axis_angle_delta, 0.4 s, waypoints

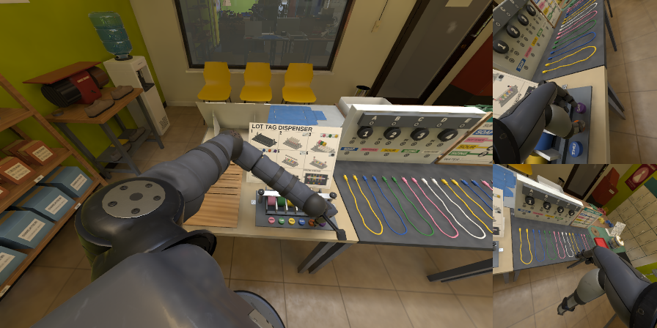R 533 -256 505, 0 0 -100, 100 0 0, 96, tips 15 -12 123, 21 106 124, 4 106 125, -13 107 122, -28 104 102. L 528 63 45, 0 1 -100, -96 27 0, 18, tips 15 -23 124, 15 -71 125, 6 -43 74, -10 -41 66, -21 -39 59. Base. Head 46 45. Camera 107 58 678, 49 50 -71, 72 -70 0

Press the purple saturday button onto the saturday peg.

right position: 0.0 0.0 0.0
left position: -0.4 0.2 -0.9; rotation: -0.01 0.94 -0.33 0.1; gripper: 1.9; thumb: 0.0 -0.1 0.0; index: 0.0 0.0 0.0; middle: 0.0 0.0 0.0; ring: 0.0 0.0 -0.1; little: 0.0 0.0 -0.1
head: -0.1 0.0
